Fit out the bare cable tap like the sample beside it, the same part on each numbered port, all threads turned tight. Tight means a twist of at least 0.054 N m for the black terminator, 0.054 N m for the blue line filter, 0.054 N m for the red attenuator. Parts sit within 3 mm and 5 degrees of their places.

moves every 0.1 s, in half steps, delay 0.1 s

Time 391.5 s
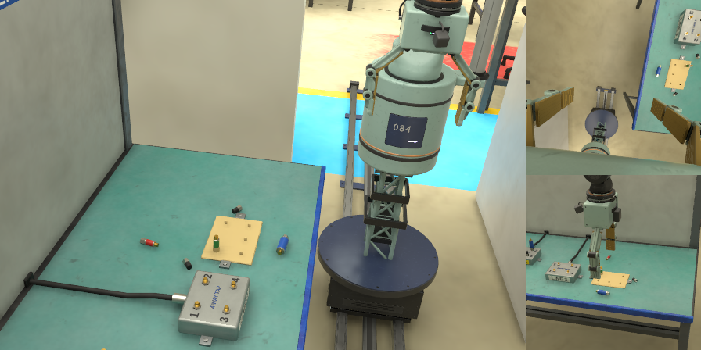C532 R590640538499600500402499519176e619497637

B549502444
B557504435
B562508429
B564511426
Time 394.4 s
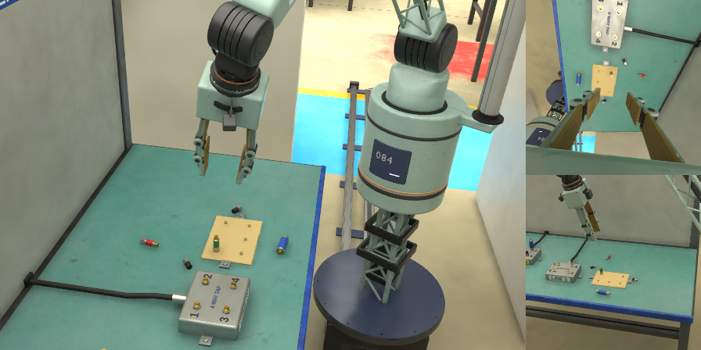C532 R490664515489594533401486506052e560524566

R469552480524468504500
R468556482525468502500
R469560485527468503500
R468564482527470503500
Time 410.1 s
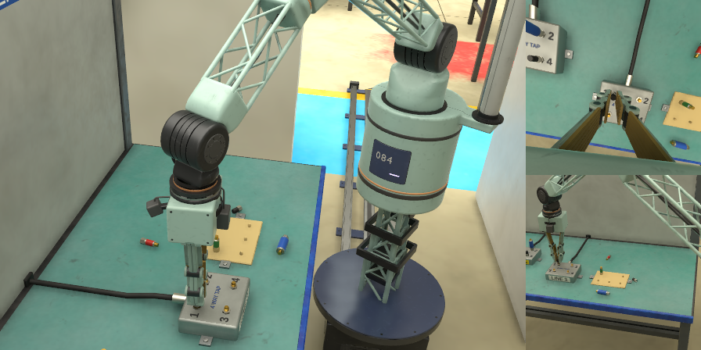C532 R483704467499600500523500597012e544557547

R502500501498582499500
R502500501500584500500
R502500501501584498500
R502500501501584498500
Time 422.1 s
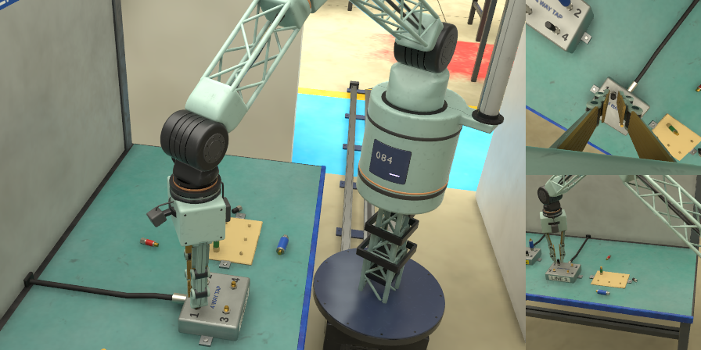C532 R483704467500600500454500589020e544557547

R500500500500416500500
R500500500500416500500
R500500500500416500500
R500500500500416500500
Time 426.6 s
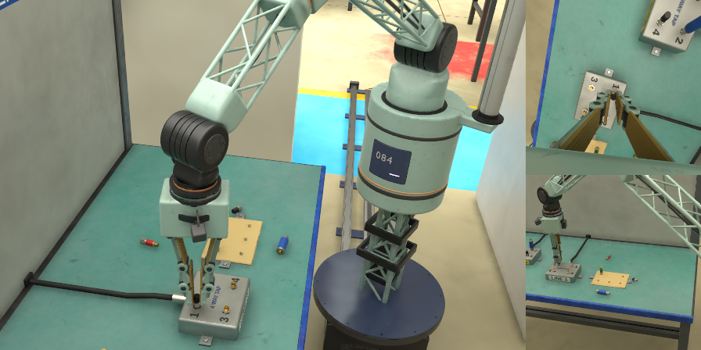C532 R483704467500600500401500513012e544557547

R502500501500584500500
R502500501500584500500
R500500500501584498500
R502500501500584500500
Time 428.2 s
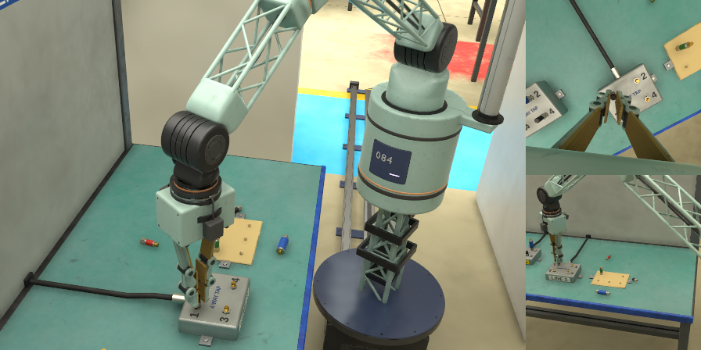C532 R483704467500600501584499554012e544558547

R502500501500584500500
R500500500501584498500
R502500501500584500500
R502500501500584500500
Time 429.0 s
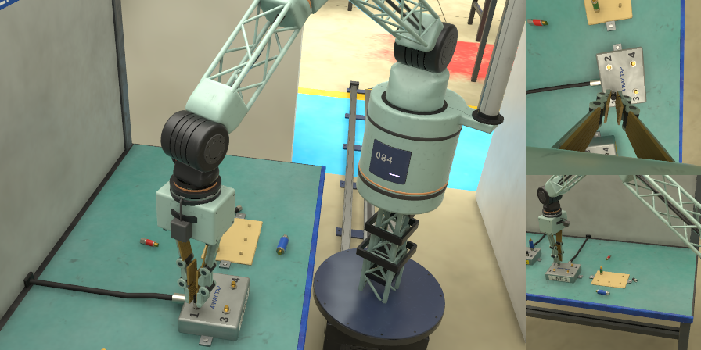C532 R483704467500600500590500456012e544557547

R502500501500484500510
R502500501500466500508
R502500501500442500500
R500500500500426500500
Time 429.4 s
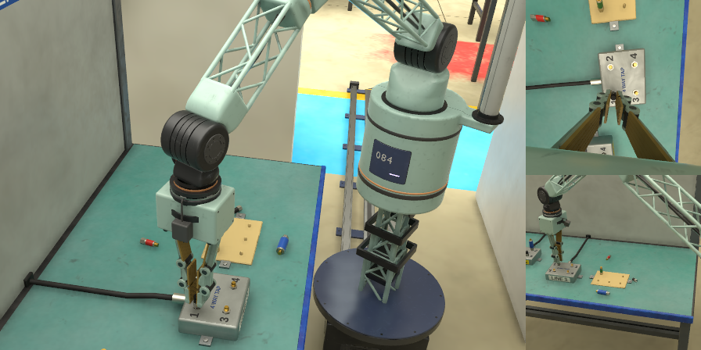C532 R483704467500600500594500466012e544557547

R498500499500418500500
R500500500500416500500
R500500500500414500500
R500498500500416500500
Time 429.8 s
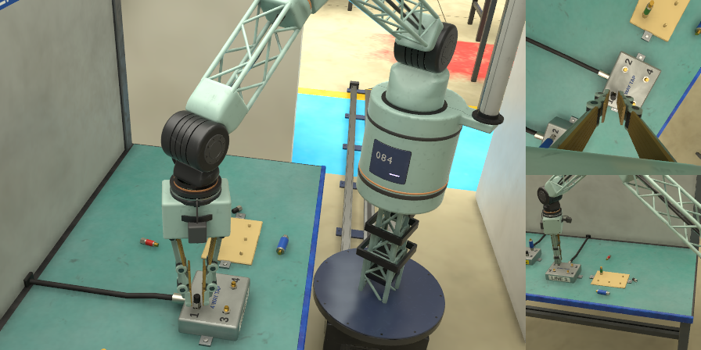C532 R483705467500600500596500529021e544557547

R500500500500416500500
R500500500500416500500
R500500500500416500500
R500500500500416500500
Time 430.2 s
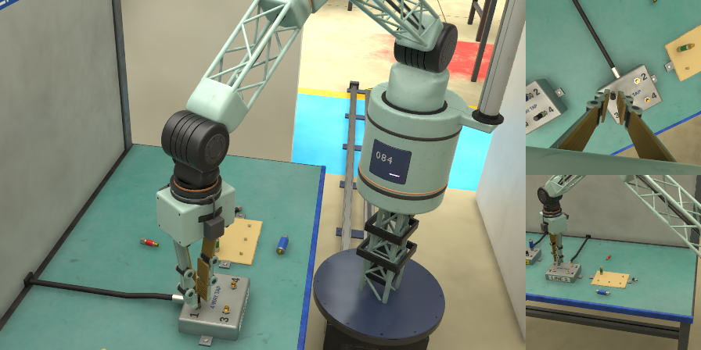C532 R483704467500600500568500574021e544557547

R500500500500416500500
R500500500500416500500
R500500500500416500500
R500500500500416500500
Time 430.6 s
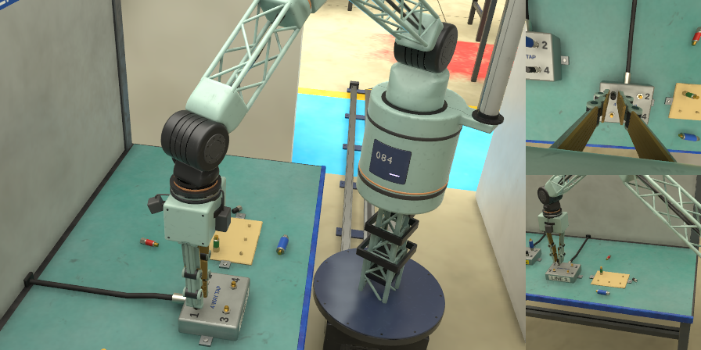C532 R483704467500600500506500600021e544557547

R500500500500416500500
R500500500500416500500
R500500500500416500500
R500500500500416500500
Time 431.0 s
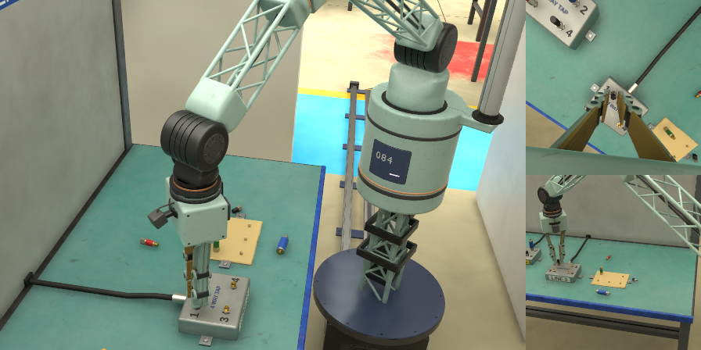C532 R483704467500600500448500585021e544557547

R500500500500416500500
R500500500500416500500
R500500500500416500500
R500500500499416502500
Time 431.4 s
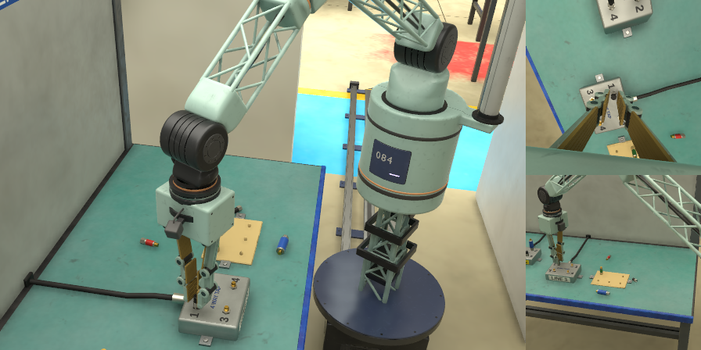C532 R483704467500600500408500540021e544557547

R500500500499416502500
R500500500500416500500
R500500500500416500500
R500500500500416500500
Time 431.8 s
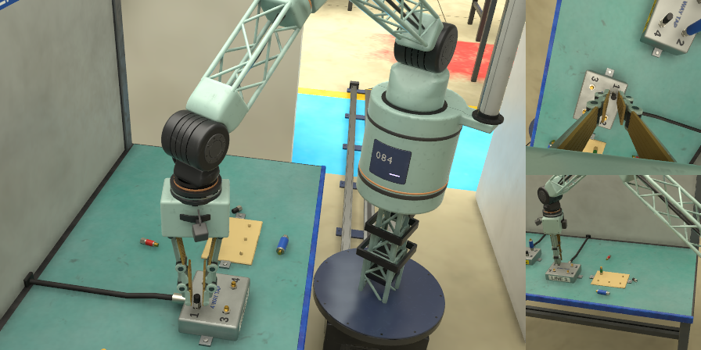C532 R483704467500600500402500480021e544557547

R500500500500416500500
R500500500500416500500
R500502500500416500500
R500498500500416500500
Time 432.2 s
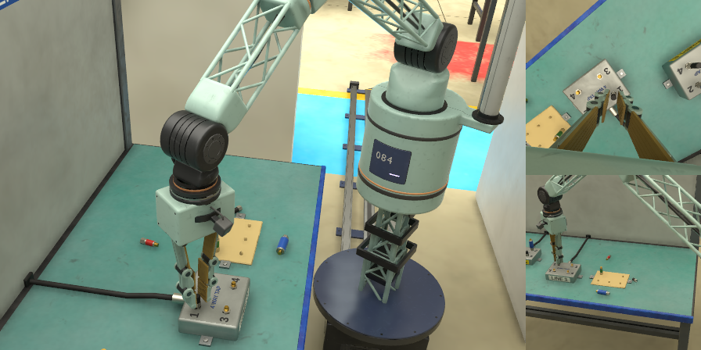C532 R483704467500600500431500428021e544557547

R500500500500416500500
R500500500500416500500
R500500500500416500500
R500500500500416500500
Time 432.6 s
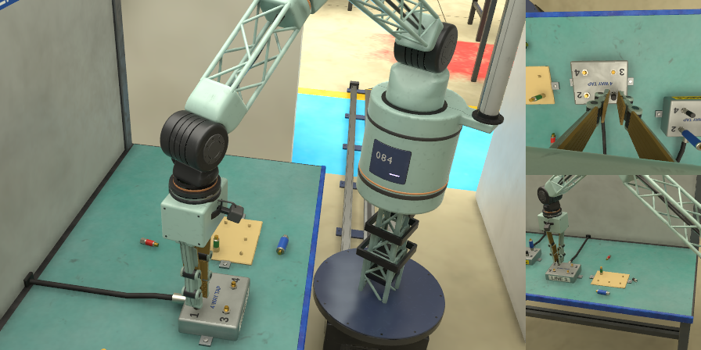C532 R483704467500600500485500401021e544557547

R500500500500416500500
R500500500500416500500
R500500500500416500500
R500500500500426500500
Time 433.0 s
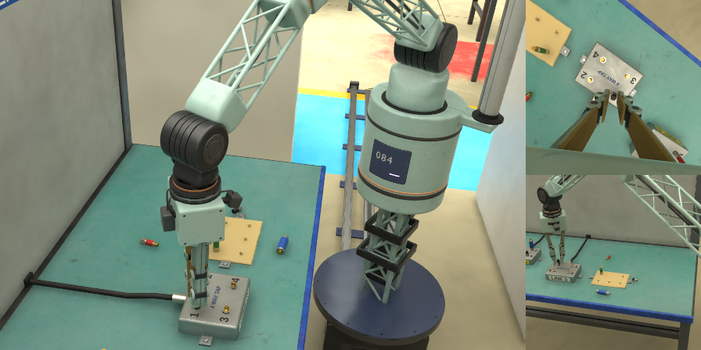C532 R483704467500600500537500407021e544557547

R500500500500456500500
hold
hold
R500500500500516500480
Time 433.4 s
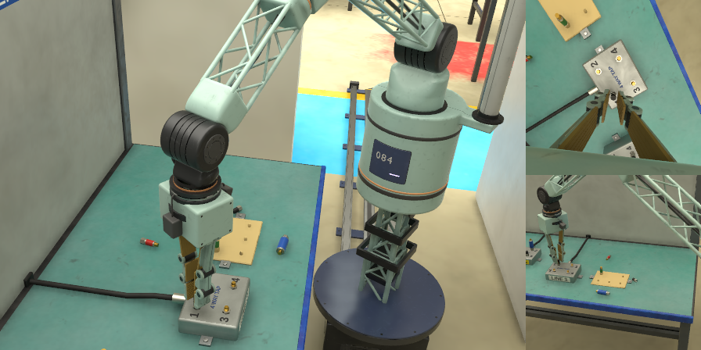C532 R483704467500600501567500426021e544558547

R500500500500534500500
R500500500500558500500
R500500500500574500500
R500500500500582500500
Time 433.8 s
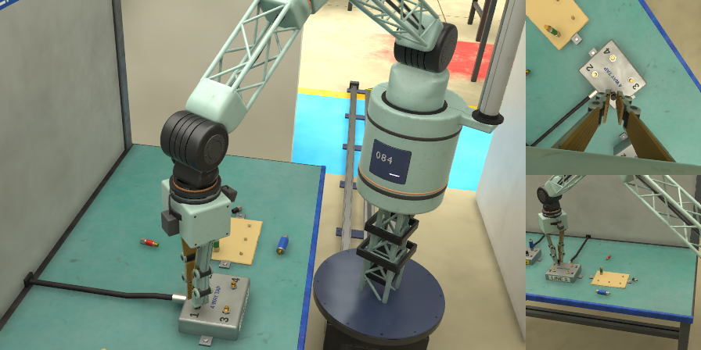C532 R483704467500600501542500409013e544558547

R500500500500584500500
R500500500500586500500
R500500500500584500500
R500500500500584500500
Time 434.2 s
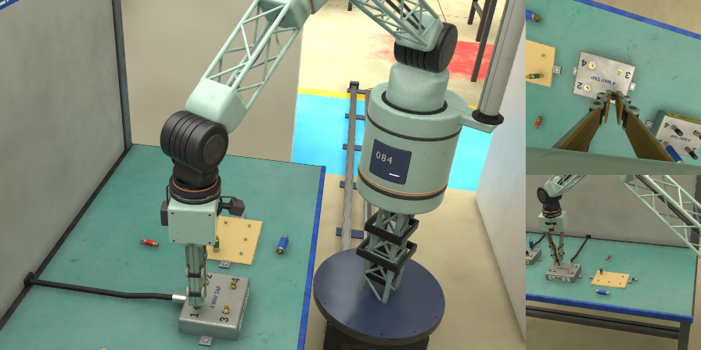C532 R483704467500600500482500402012e544558547

R500500500500584500500
R500500500500584500500
R500500500500584500500
R500500500500584500500
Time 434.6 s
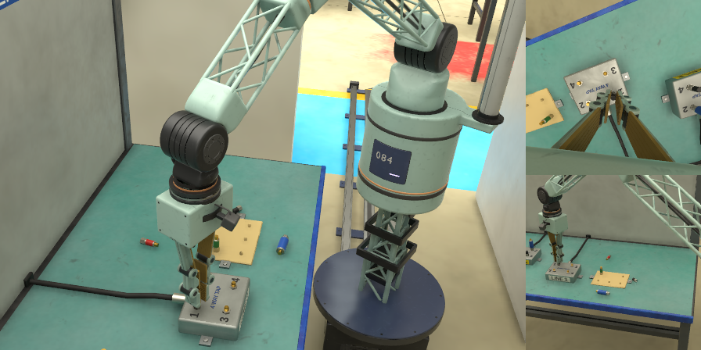C532 R483704467500600500429500429012e544558547

R499500502500584500500
R499500502500584500500
R501500503500584500500
R502500501502584501500
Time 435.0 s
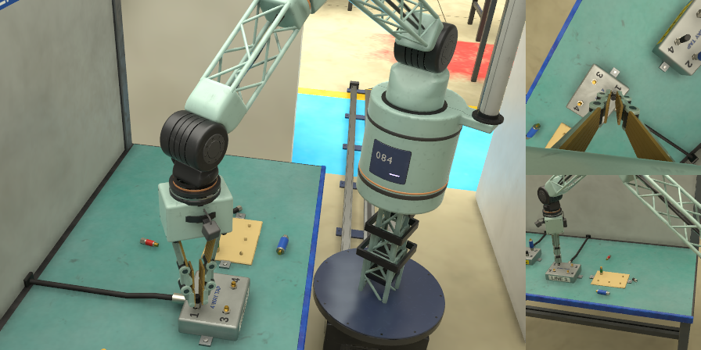C532 R483704467500600500402500483012e544557547

R502500501502584501500
R502500501500584500500
R501500503500584500500
R501500503501584498500
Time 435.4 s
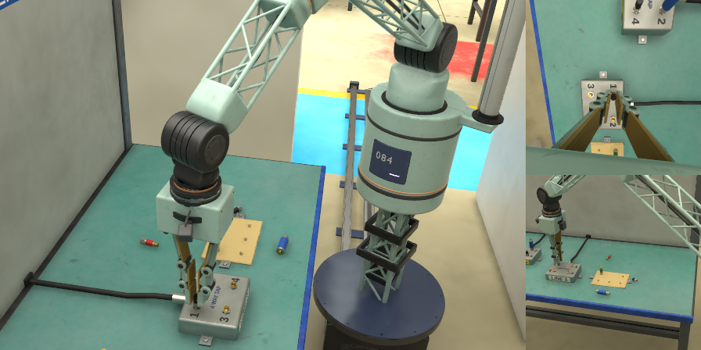C532 R483704467499600500406499535012e544557547

R502500501501584498500
R502500501500584500500
R502500501500584500500
R502500501501584498500
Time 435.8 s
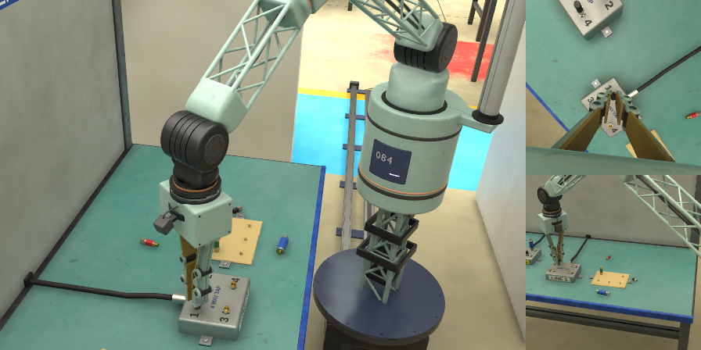C532 R483704467499600500450499586012e544557547

R502500501501584498500
R502500501500584500500
R502500501500584500500
R502500501500584500500
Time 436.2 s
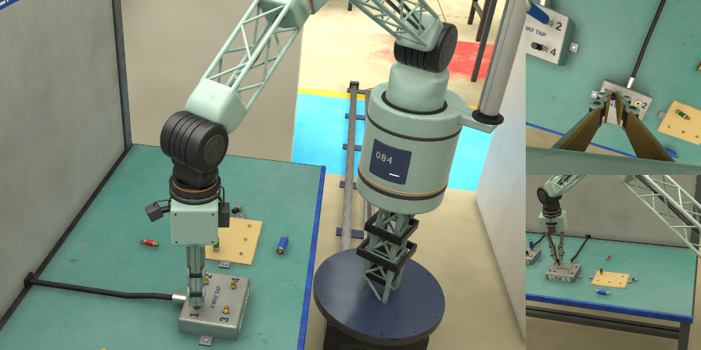C532 R483704467499600500508500600012e544557547

R502500501501584498500
R502500501500584500500
R502500501498584499500
R503500499500584500500
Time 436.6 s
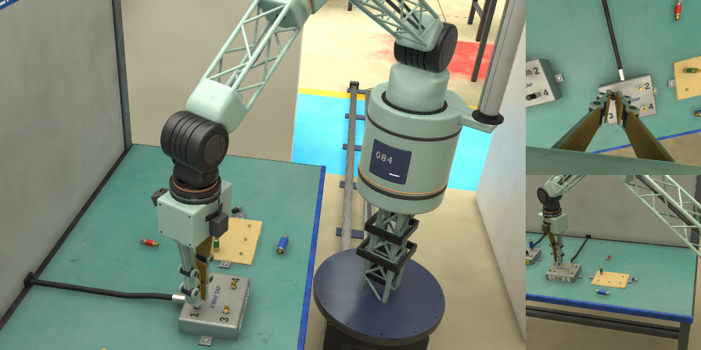C532 R483704467500600500564500577012e544557547

R503500499500584500500
R503500499500584500500
R502500501498584499500
R500500500499584497500
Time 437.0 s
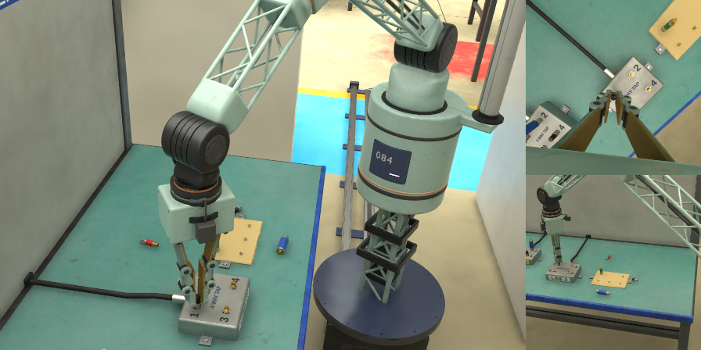C532 R483704467499600500596501527012e544557547

R500500500500584500500
R501500498500584500500
R503500499500574500500
R501500498498544499500
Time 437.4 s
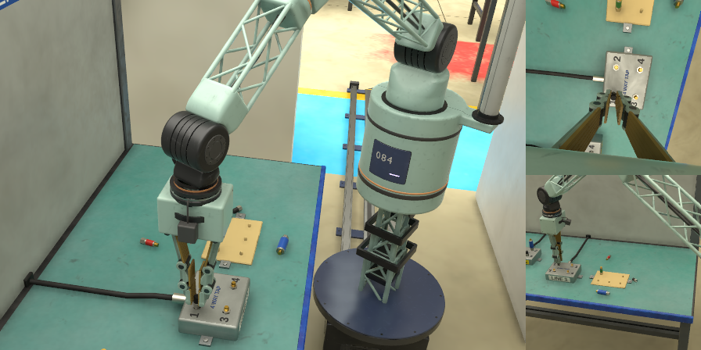C532 R483704467499600501597501474012e544557547

hold
R500500500500502500500
hold
hold
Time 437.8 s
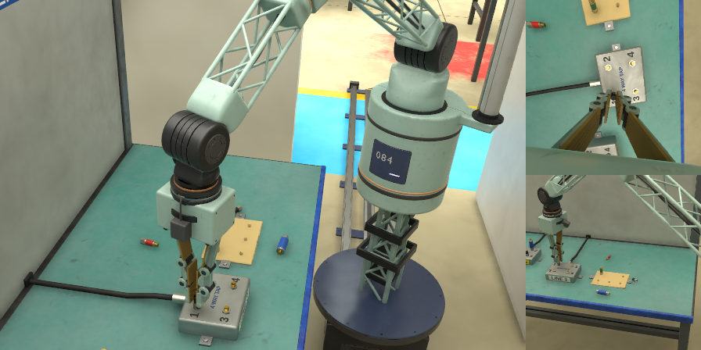C532 R483704467500600500589500455012e544558547

R500500500500484500510
R501500498500464500508
R501500498500442500500
R500500500500426500500
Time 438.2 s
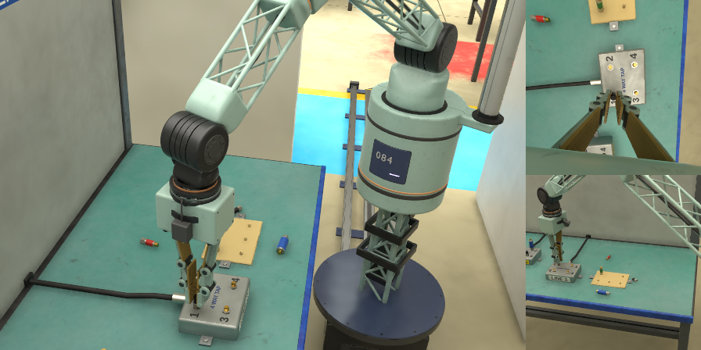C532 R483704467500600500596500471020e544558547

R499500502500418500500
R500500500500416500500
R500500500500416500500
R500500500500416500500
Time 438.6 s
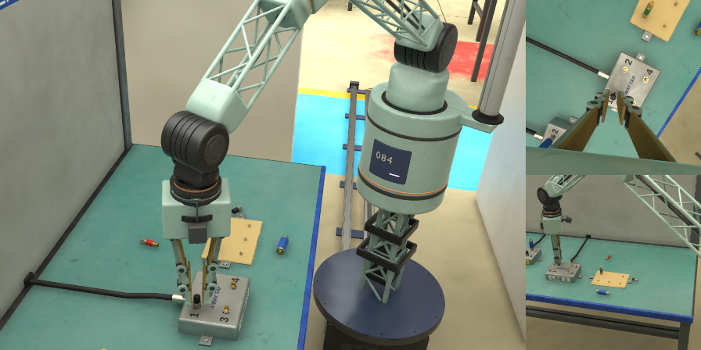C532 R483704467500600500596500529020e544557547

R500500500500416500500
R500500500500416500500
R500500500500416500500
R500500500500416500500
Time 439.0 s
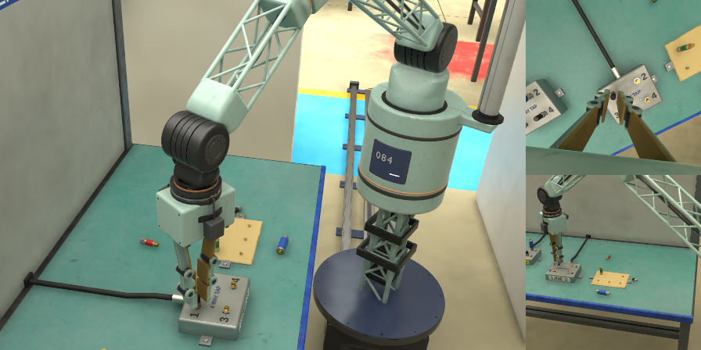C532 R483704467500600500568500573020e544557547

R500500500500416500500
R500500500500416500500
R500500500500416500500
R500500500500416500500
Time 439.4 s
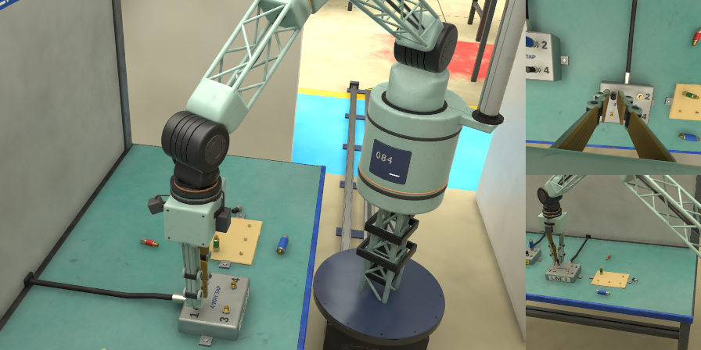C532 R483705467500600500506500600020e544557547

R500500500500416500500
R500500500500416500500
R500500500500416500500
R500500500500416500500
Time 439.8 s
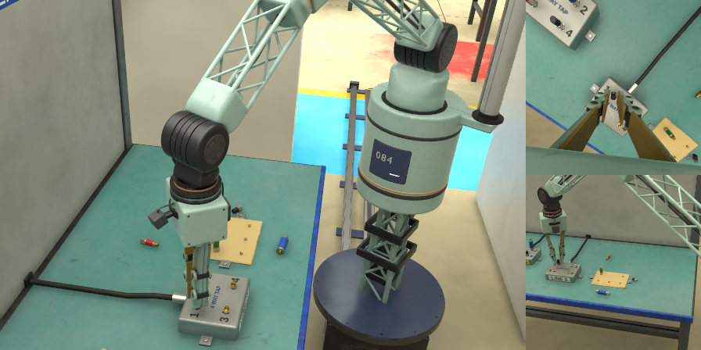C532 R483705467500600500448500585020e544557547

R500500500500416500500
R500500500500416500500
R500500500500416500500
R500500500502416501500
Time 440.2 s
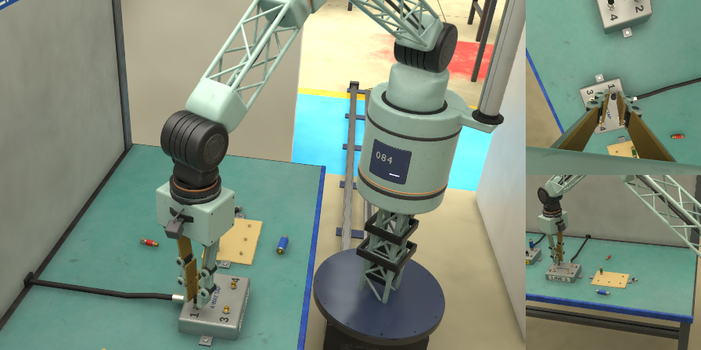C532 R483704467500600500412500547020e544557547

R500500500500416500500
R500500500500416500500
R499500502500416500500
R500500500500416500500
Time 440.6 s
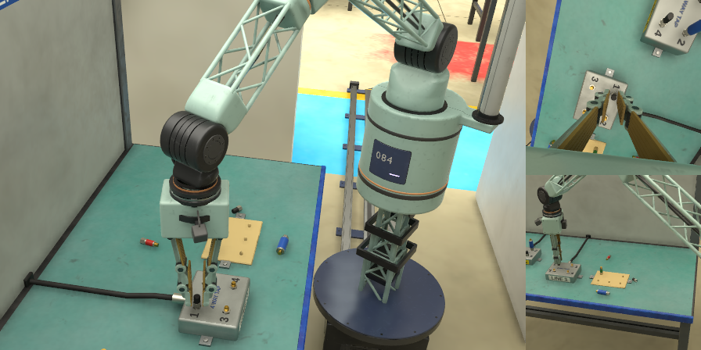C532 R483705468500600500402500480020e544558547

R501500498500416500500
R500500500500440500500
hold
R500500500500496500500
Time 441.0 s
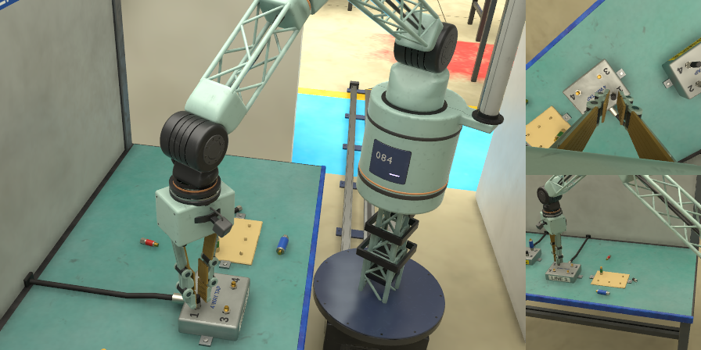C532 R483704467500600500423500436020e544558547

hold
R500500500500500500480
hold
hold
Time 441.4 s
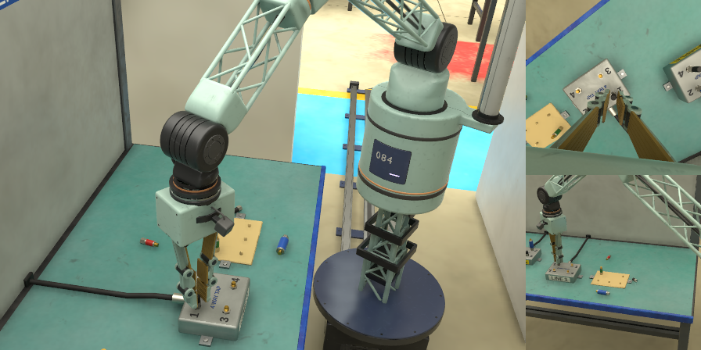C532 R483704467500600500423500436013e544558547

hold
R502500501500502500500
R502500501500526500500
R500500500500558500500
R500500500500580500500
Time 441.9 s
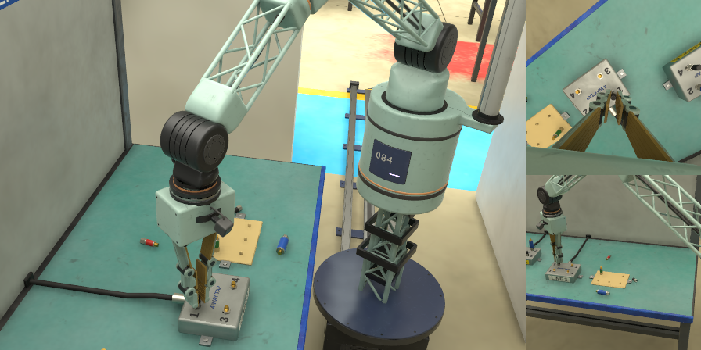C532 R483704467500600500416500445012e544558547

R500500500500588500500
R502500501500588500500
R502500501500586500500
R502500501500586500500
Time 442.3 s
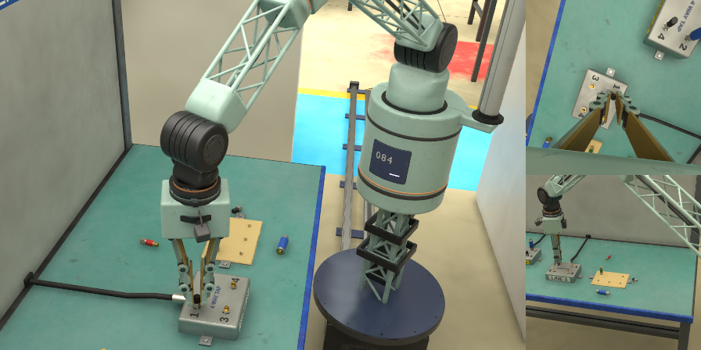C532 R483704467500600500400500505012e544557547

R502500501500588500500
R502500501500588500500
R502500501500586500500
R502500501501586498500
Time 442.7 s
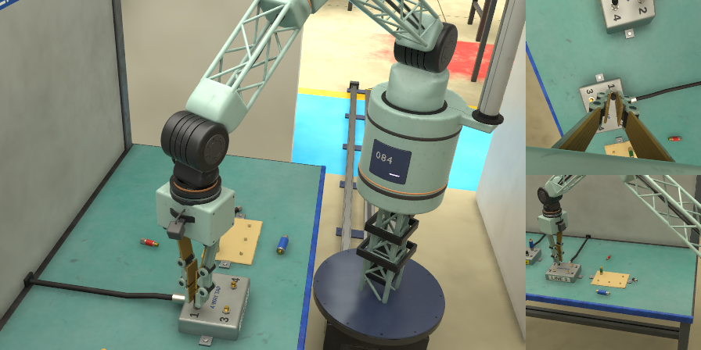C532 R483705467499600500422500563012e544557547

R502500501501588498500
R502500501500588500500
R502500501500586500500
R502500501501586498500
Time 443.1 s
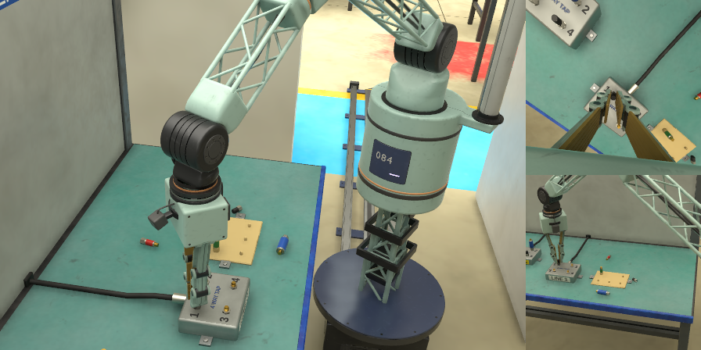C532 R483705467499600500474500597012e544557547

R502500501501588498500
R502500501500588500500
R502500501500586500500
R502500501501586498500
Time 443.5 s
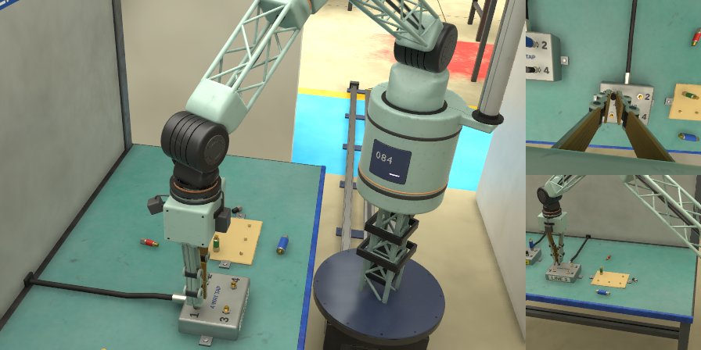C532 R483705467499600500536500593012e544557547

R502500501501586498500
R502500501500588500500
R502500501500588500500
R502500501500586500500
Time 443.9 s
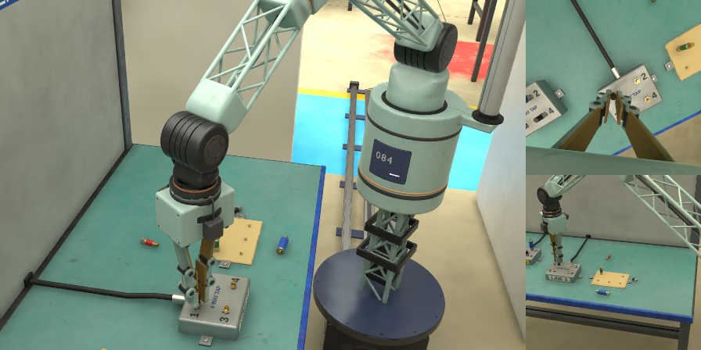C532 R483705467500600500584500554012e544558547

R502500501500586500500
R502500501500588500500
R500500500500586500500
R500500500500562500500
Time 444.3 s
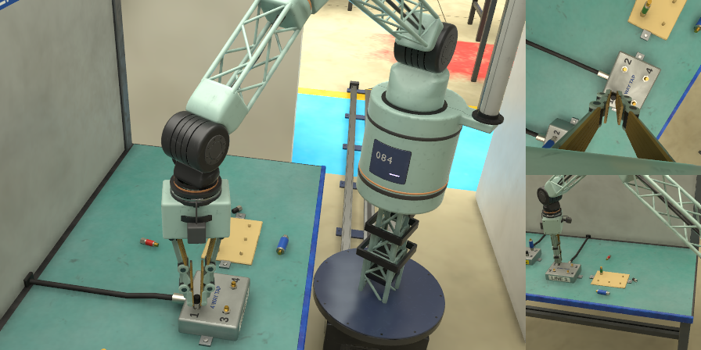C532 R483705467500600500600500495013e544557547

R500500500500530500500
hold
hold
R502500501500500500510
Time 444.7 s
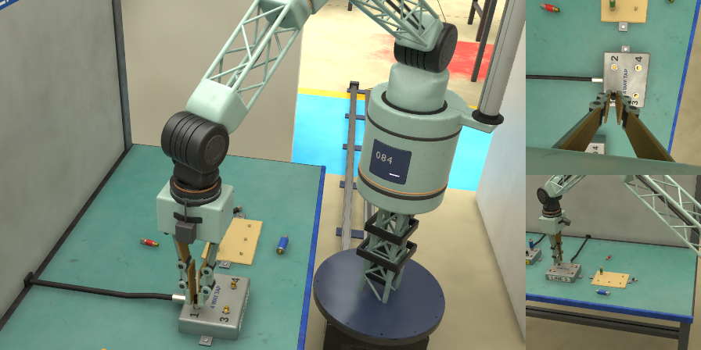C532 R483705467500600500597500475012e544558547

R500500500500500500509
hold
hold
hold
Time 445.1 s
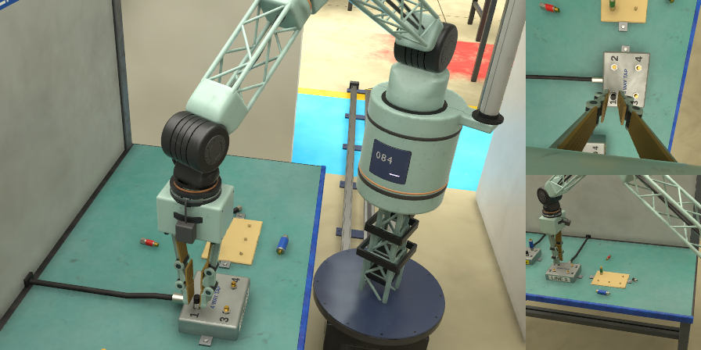C532 R483705467500600500597500475021e544557547

hold
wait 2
R505488517501496503513
R509476535504490506500
R513470564509482510500
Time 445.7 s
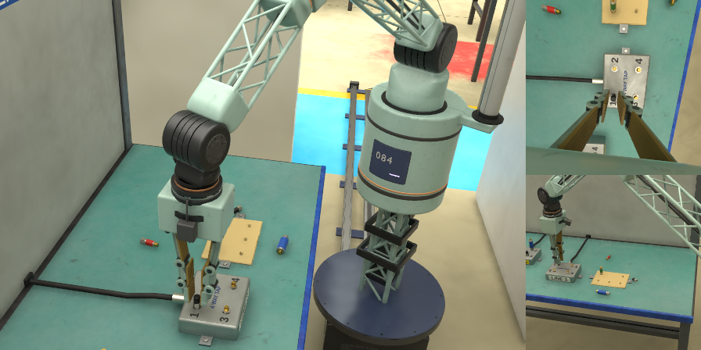C532 R483704469499600501597502476023e544556547

R516482586515476512500
R517492602518472510500
R520494605519470511500
R518498604520470509500
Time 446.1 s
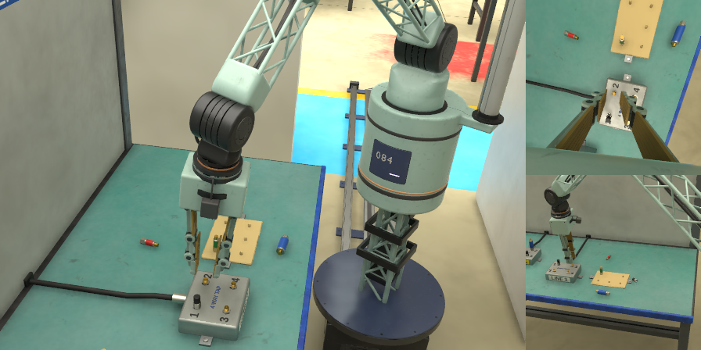C532 R487700487490599508599510494034e550544553

R521500603521470507500
R516502603521470507500
R518504606520470505500
R518506604520470503500
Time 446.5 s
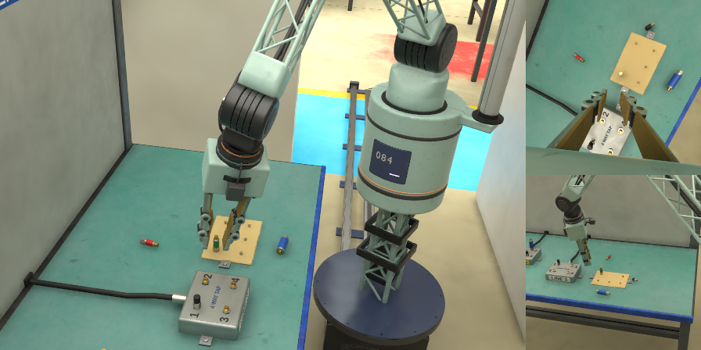C532 R491700508481597516597516518034e555534560

R516506605518470502500
R518508604519470500500
R518510606517470500500
R516512605518470498500
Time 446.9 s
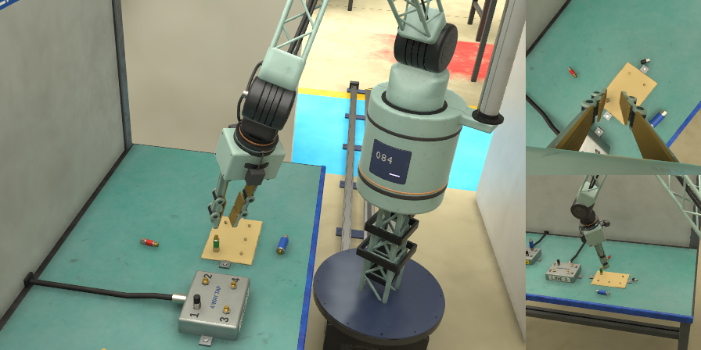C532 R495702532475594521589514543034e558525567

R517514608518470496500
R516518605517472495500
R517522602515474493500
R513526589513478492500
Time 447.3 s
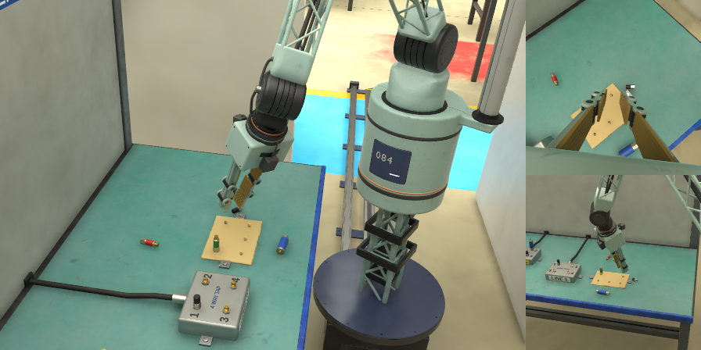C532 R498705553472593524578507562034e556521573

R509526571512484491500
R505524544508490494500
R503520522506496496500
R502512507
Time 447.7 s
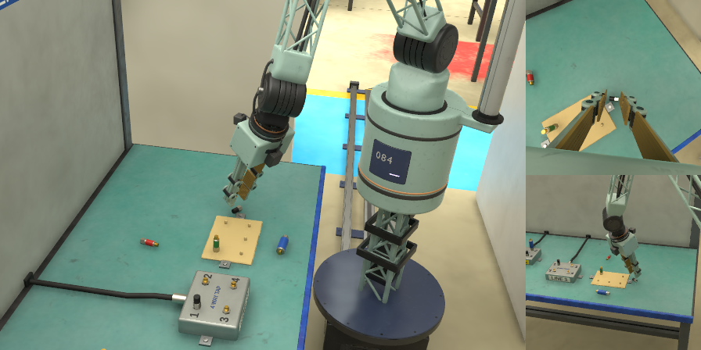C532 R500710564474593526572501569034e552522575

hold
R500500500
hold
hold
hold
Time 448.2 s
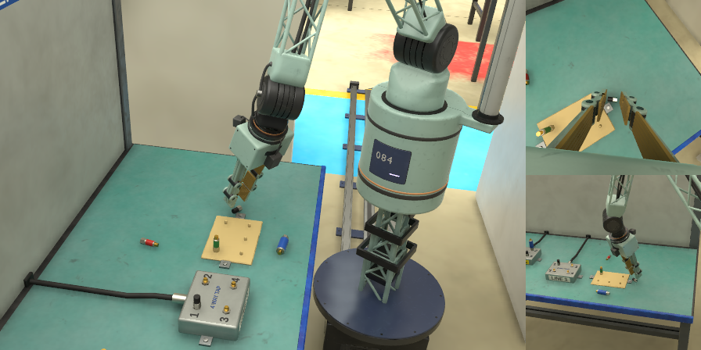C532 R500711564474593527572500569034e552523575

R500510500
R500520500
R500528500
R500526500
